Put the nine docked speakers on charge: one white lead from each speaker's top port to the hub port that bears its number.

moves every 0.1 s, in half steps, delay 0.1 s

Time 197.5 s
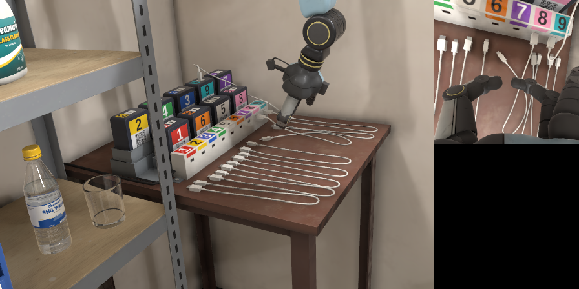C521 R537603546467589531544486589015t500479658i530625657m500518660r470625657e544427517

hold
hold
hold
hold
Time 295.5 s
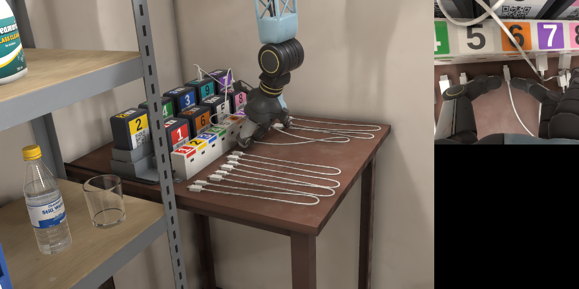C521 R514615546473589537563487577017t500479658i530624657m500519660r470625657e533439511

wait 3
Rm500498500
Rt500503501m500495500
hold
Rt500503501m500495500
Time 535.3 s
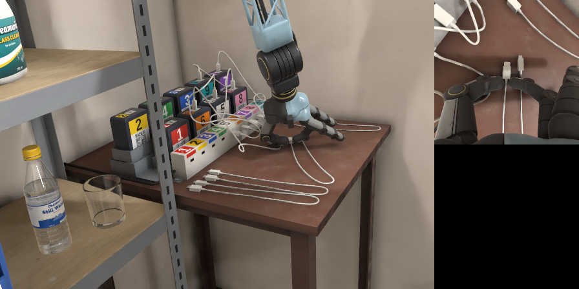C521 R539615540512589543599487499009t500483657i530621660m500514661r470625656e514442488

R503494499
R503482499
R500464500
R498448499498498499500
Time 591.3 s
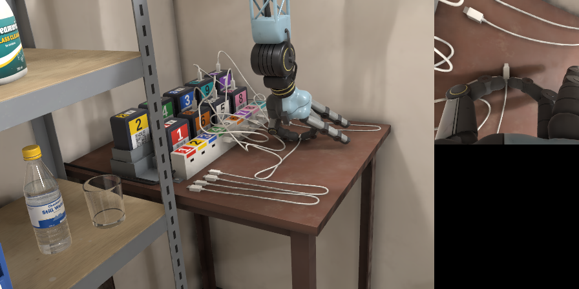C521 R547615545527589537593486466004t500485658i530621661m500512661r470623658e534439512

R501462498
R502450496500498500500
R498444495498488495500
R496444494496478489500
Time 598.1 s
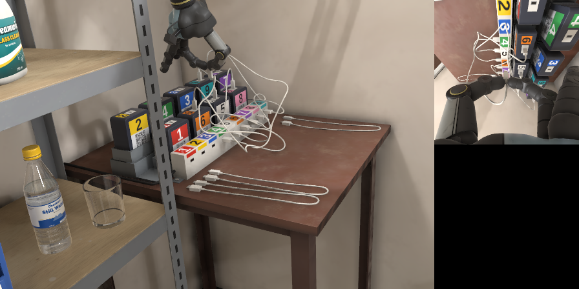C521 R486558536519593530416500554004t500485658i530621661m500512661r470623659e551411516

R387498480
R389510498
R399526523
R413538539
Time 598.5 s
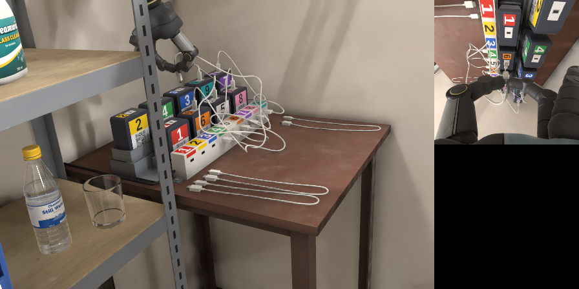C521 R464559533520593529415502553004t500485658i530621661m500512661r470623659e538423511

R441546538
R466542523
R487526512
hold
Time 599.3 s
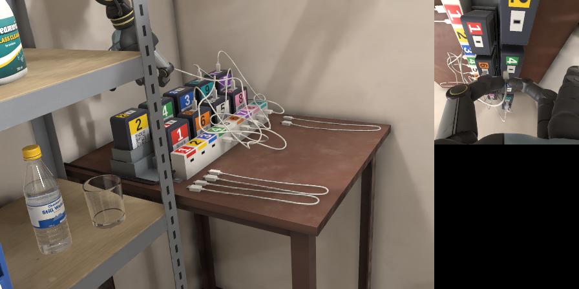C521 R453567540520593530415501553004t500485658i530621661m500512661r470623659e533435510

hold
R497504510500496509500
R496508521498496517500
R497510523496496516500
R498512517497498510500
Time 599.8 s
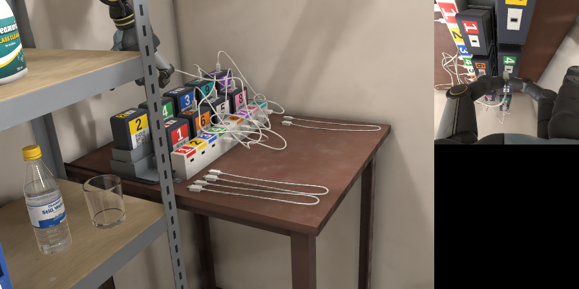C521 R452569542513595530414496551004t500485658i530621661m500512661r470623659e536434513

hold
hold
hold
R502500501499500502500
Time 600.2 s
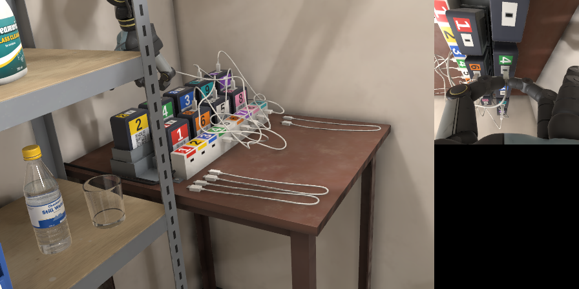C521 R452570544510595529414494550004t500485658i530621661m500512661r470623659e537435514

R500500500
hold
hold
hold
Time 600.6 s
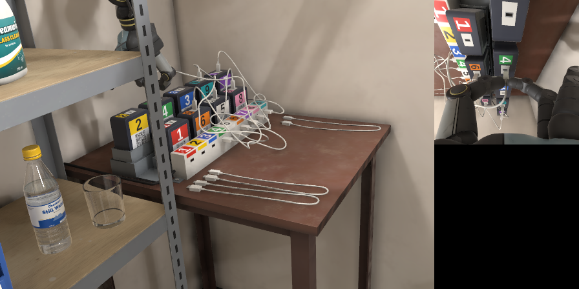C521 R452570544509595529414493550004t500485658i530621661m500512661r470623659e538435514

R500500500496500500500
R500500500491500500500
hold
R500500500496502500500
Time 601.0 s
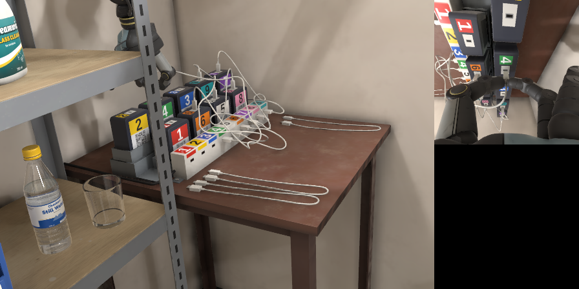C521 R452570544509596525414495551004t500485658i530621661m500512661r470623659e539436516

R501502498
R501504498
hold
hold
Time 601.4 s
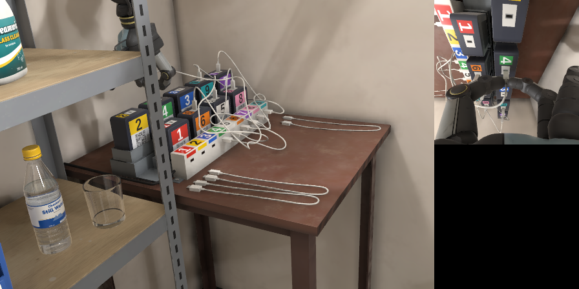C521 R452570544509597524414496551004t500485658i530621661m500512661r470623659e539436516

hold
R500500500
hold
R501498498
hold
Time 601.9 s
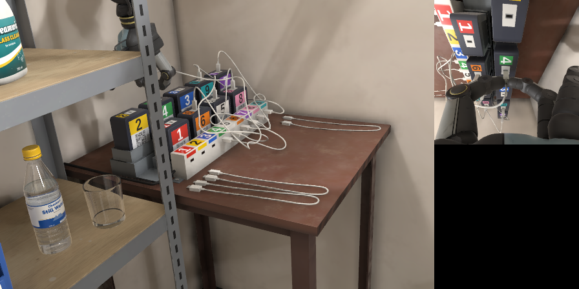C521 R452570544510597524414496551004t500485658i530621661m500512661r470623659e539436516

R503502499
R501504498
hold
hold
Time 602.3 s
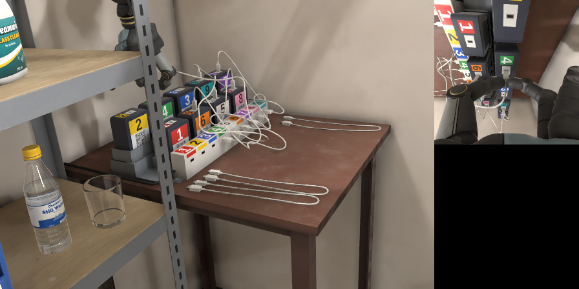C521 R452570543509597524414496551004t500485658i530621661m500512661r470623659e539436516

hold
R500500500
R500498500
hold
R499498497
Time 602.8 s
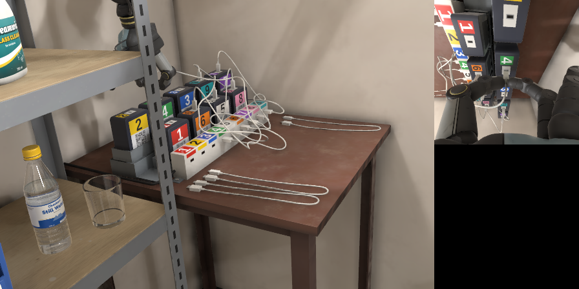C521 R452570543510597524414496551004t500485658i530621661m500512661r470623659e539436516

R499502497
R498504499
hold
hold
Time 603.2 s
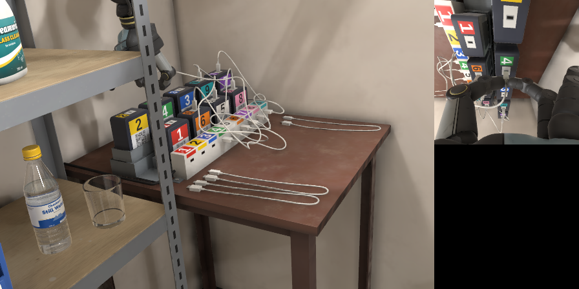C521 R452570543510597524414496551004t500485658i530621661m500512661r470623659e539436516

hold
R500500500
R500496500
hold
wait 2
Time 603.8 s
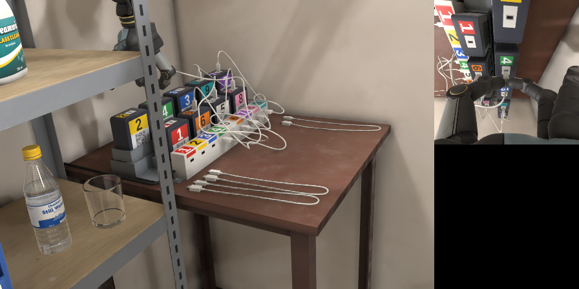C521 R452570543510597524414496551004t500485658i530621661m500512661r470623659e539436516

R498500499
hold
hold
R500502500
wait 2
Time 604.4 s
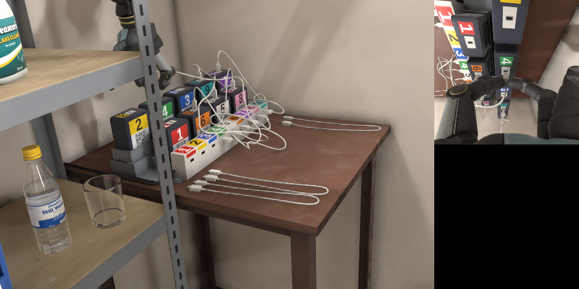C521 R452570543510597524414496551004t500485658i530621661m500512661r470623659e539436516

hold
R502500501496500503500
R503500504493500505500
R503500504493500505500
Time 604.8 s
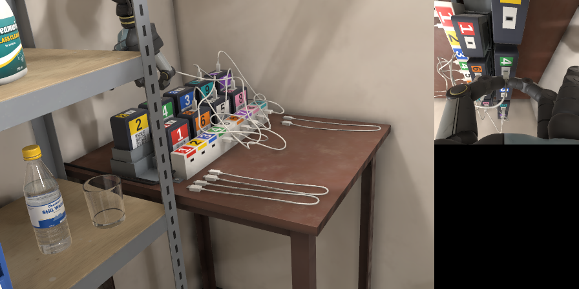C521 R452570543508597522414495551004t500485658i530621661m500512661r470623659e540436517

R501502503
R500504500
hold
hold
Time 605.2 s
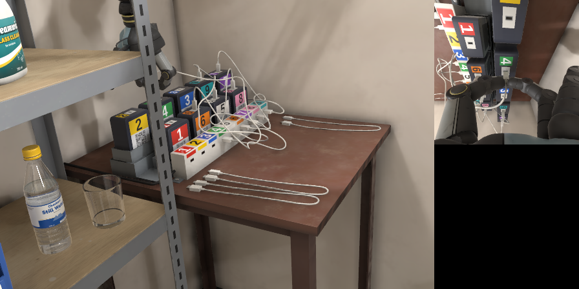C521 R452570543507598520414495551004t500485658i530621661m500512661r470623659e542437518

hold
hold
R500500500
R500496500
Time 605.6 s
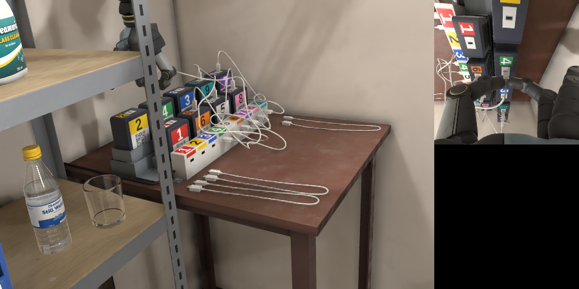C521 R452570543507598520414495551004t500485658i530621661m500512661r470623659e542437518

hold
hold
R501500498
hold
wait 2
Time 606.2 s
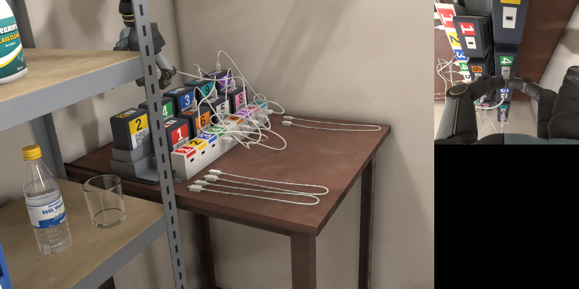C521 R452570543507598520414495551004t500485658i530621661m500512661r470623659e542436518

hold
R500502500
hold
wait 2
R501498498
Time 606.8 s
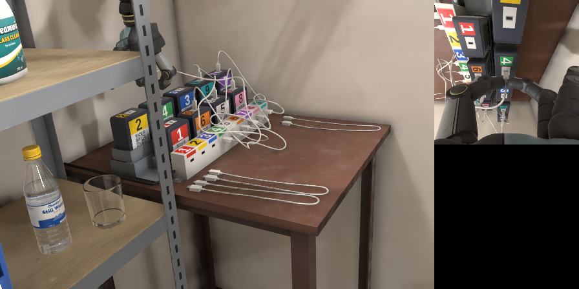C521 R452570543507598520414495551004t500485658i530621661m500512661r470623659e542436518

R499496497
Re497494496
hold
hold
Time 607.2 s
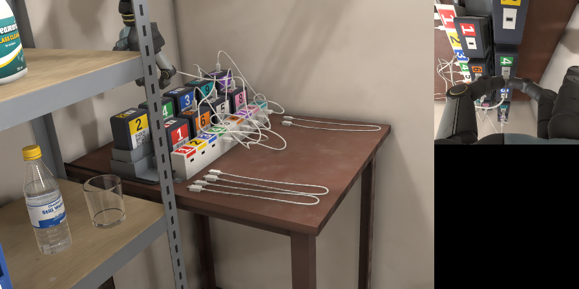C521 R452570543507598520414495551004t500485658i530621661m500512661r470623659e541436518

R498500499
hold
hold
R500502500
R502502501
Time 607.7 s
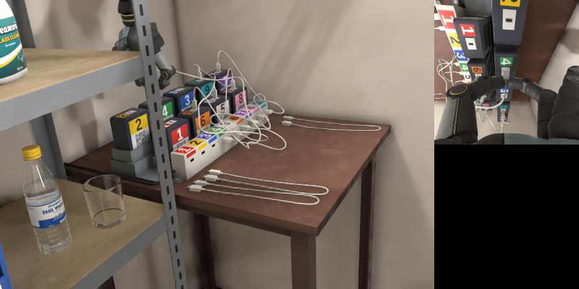C521 R451570543507598520414495551004t500485658i530621661m500512661r470623659e541436517

hold
hold
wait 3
R503500499
hold
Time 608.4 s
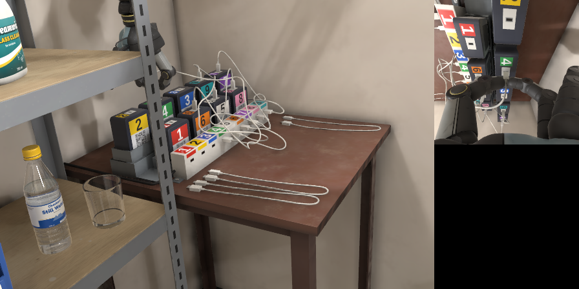C521 R452570543507598520414495551004t500485658i530621661m500512661r470623659e541436518

hold
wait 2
R500500500
hold
hold
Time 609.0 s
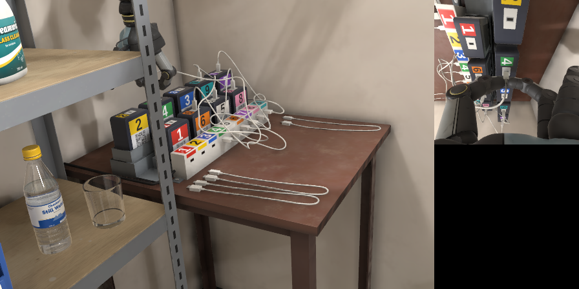C521 R452570543507598520414495551004t500485658i530621661m500512661r470623659e541436518

R500502500
hold
hold
R500504500
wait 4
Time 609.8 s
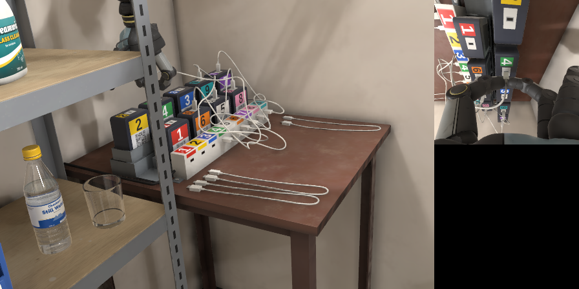C521 R452570543507598520414495551004t500485658i530621661m500512661r470623659e541436518

R500504500
hold
R501506503
R501508503
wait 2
R500508500
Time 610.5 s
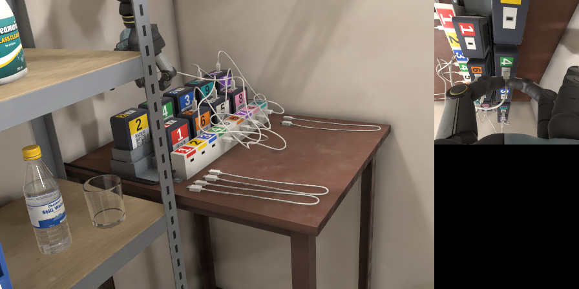C521 R452571543507598520414495551004t500485658i530621661m500512661r470623659e541437518

hold
hold
hold
R502508501
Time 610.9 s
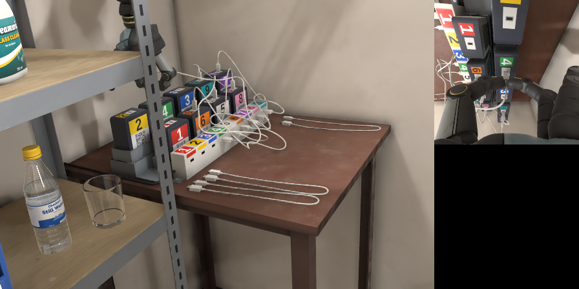C521 R452571543507598521414495551004t500485658i530621661m500512661r470623659e541437518

R502512501
R500514500
R500516500
R502516501
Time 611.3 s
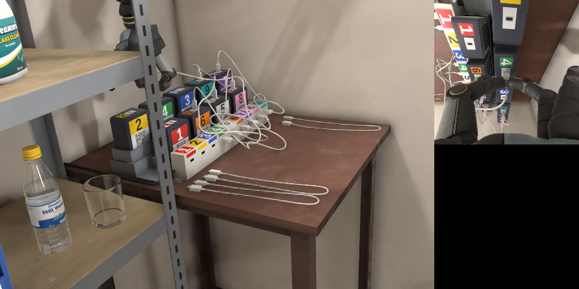C521 R452571543507598521414495551004t500485658i530621661m500512661r470623659e541437518

R504516502
R504518502
R504520502i500504496r500502498
hold
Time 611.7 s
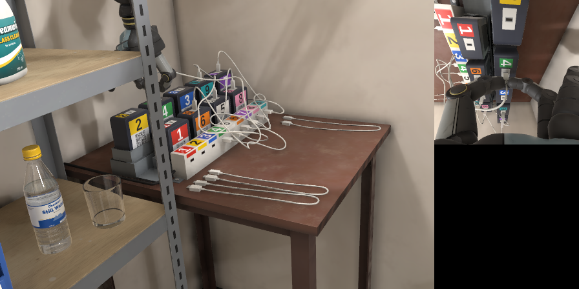C521 R452572543506598521414495551004t500485658i530621661m500512660r470623658e541437518

R504518502i500505496
R502512501t500512493
R502504501m500480488
R502500501t500513492
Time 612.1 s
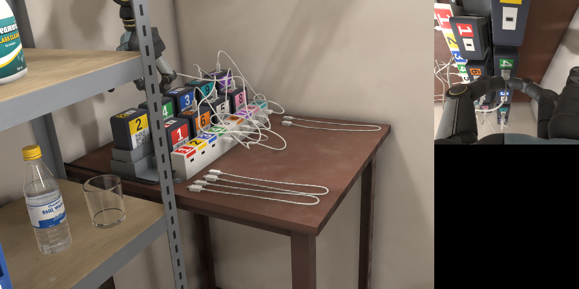C521 R452573543507598520414495551004t500484658i530625657m500512660r470625657e541438518

R502498501
R502496501
hold
hold
hold
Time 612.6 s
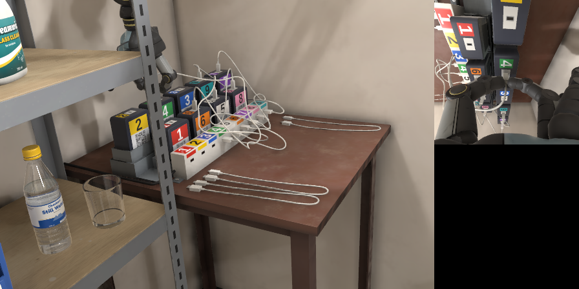C521 R452572543507598520414495551004t500484658i530626656m500512661r470625657e541438518

Rt500507496m500490494
Rt500499500m500499500
Rm500501500
Rt500499500
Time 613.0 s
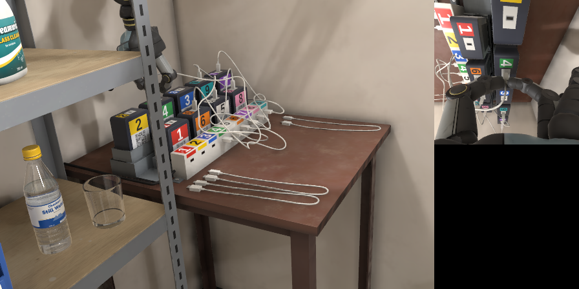C521 R452572543507598520414495551005t500484658i530626656m500512661r470625657e541438518

Rt500498500m500502500
Rt500497500m500504500
Rt500494500i500499501m500507500
Rm500507500
hold
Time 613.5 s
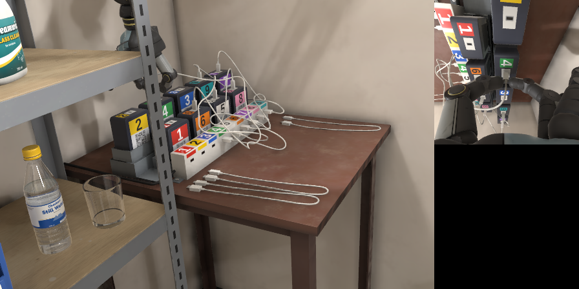C521 R452572543507598520414495551013t500480658i530625656m500517661r470625657e541438518

hold
hold
Rm500500499
R500498500
R500494500
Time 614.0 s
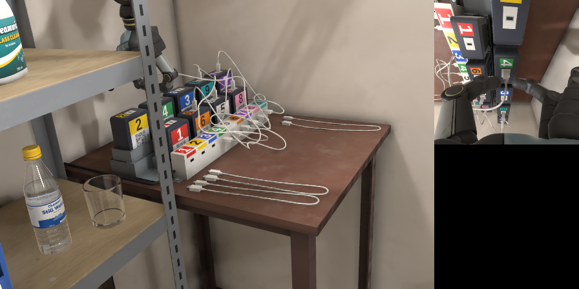C521 R452572543507598520414495551019t500477658i530625657m500520660r470625657e541438518

R499486497
R498478495
R497464492
R497446487
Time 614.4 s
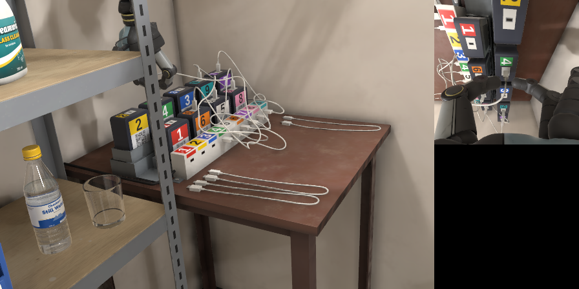C521 R452569543507598520414495551019t500477658i530625657m500520660r470625657e541436518

R500424487
R504404487499504502500e521428495
R518404482497514505500e530420497
R535422475494526508500e542420501
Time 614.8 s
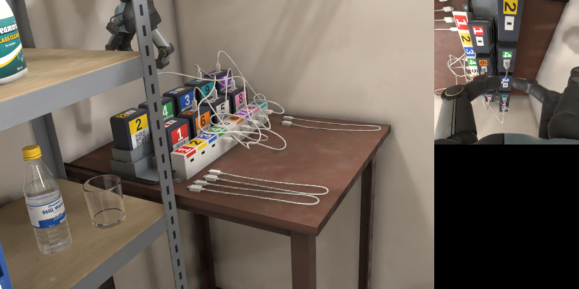C521 R452553540506598520415494553019t500477658i530625657m500520660r470625657e544425517

R554454464493534510500e547428504
R563480453495538511500e547436504
R570498445496540512500e545440500
R572504444496540512500e539440493
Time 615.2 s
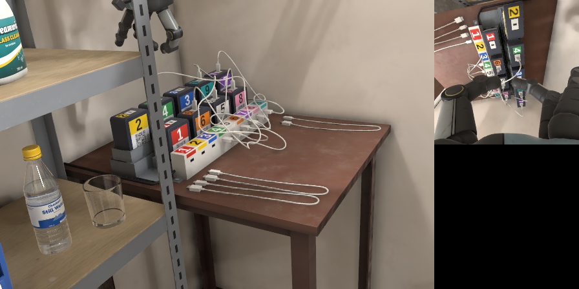C521 R464545530502599516433489574019t500477658i530625657m500520660r470625657e555406517

R572504444498538513500
R570502441498538513500
R566502439498536513500
R563502440500536513500
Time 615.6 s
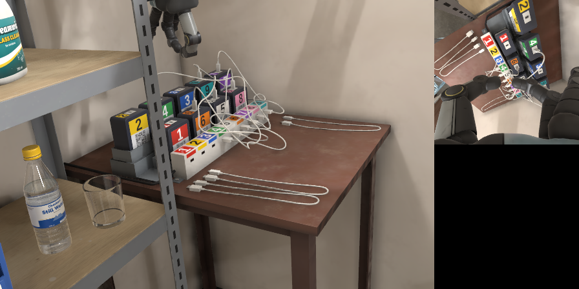C521 R478545519496599516457484589019t500477658i530625657m500520660r470625657e561393512

R550502453500528509500
R526500475
hold
hold
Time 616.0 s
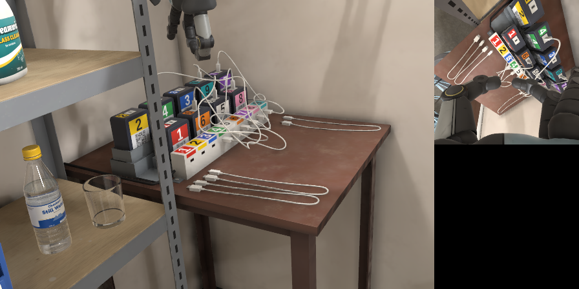C521 R485546512494598517469482593019t500477658i530625657m500520660r470625657e561387508

hold
R501500498
hold
R502502501500502500500
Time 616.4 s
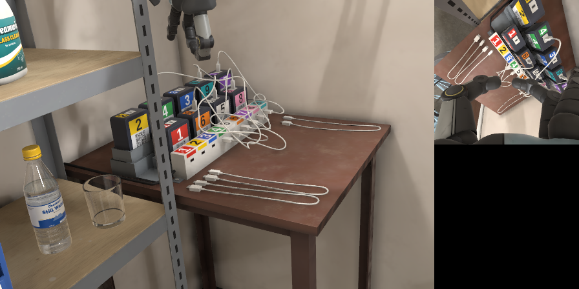C521 R485546513494598516468483593019t500477658i530625657m500520660r470625657e561388508

R502502501502502501500
R502504501502502501500
R504506500503504499500
R505508503504506500500
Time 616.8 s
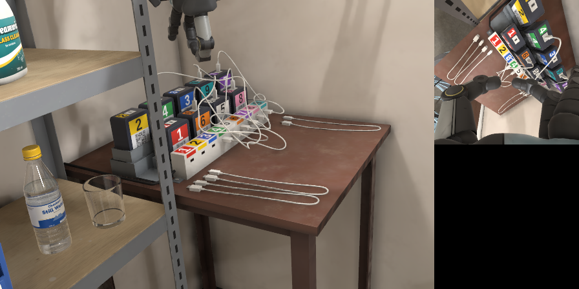C521 R485546513494598517470482594019t500477658i530625657m500520660r470625657e560387507

R506508501504506500500e489502495
R504510500504506500500e490504497
R506512501506506501500e488504496
R508514502506506501500e487502491
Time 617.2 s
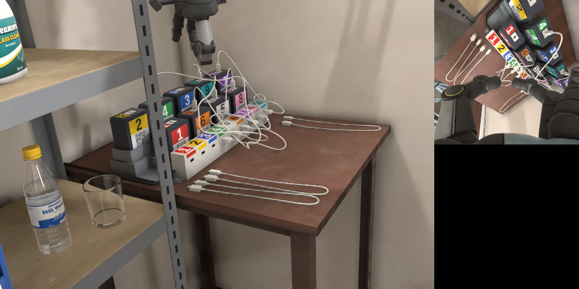C521 R486548513495598520474479594019t500477658i530625657m500520660r470625657e559388507

R508514502508508502500e485502490
R508514502508510502500
R508514502508510502500
R508516502508508502500
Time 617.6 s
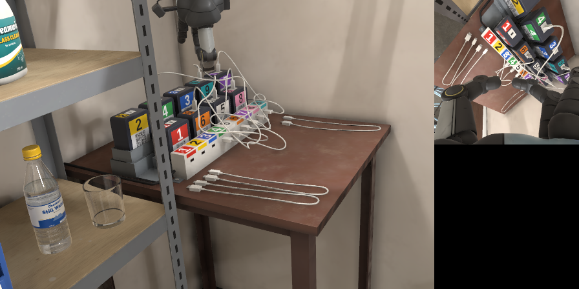C521 R488552514495596526481473594019t500477658i530625657m500520660r470625657e554388504

R509516500509508504500
R509516500509510504500
R508514502509512504500
R506516501508512506500
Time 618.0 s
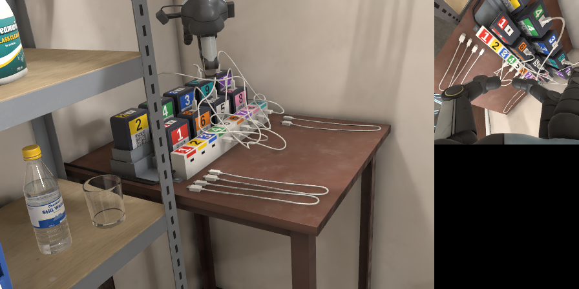C521 R490554514494595532487468594019t500477658i530625657m500520660r470625657e551389502

R507516499509510509500
R508516497509510509500e476504481
R506514496509510509500e472502475
R506514496507510508500e472504475
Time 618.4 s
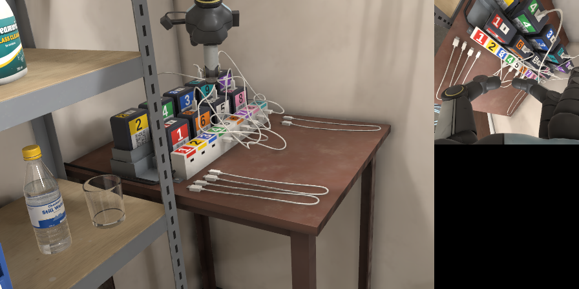C521 R491558514491592538497461592019t500477658i530625657m500520660r470625657e546390498

R507516495506510510500e475504479
R507514495505510512500e475504479
R506514492505510512500e474506476
R504514488505510512500e474506476
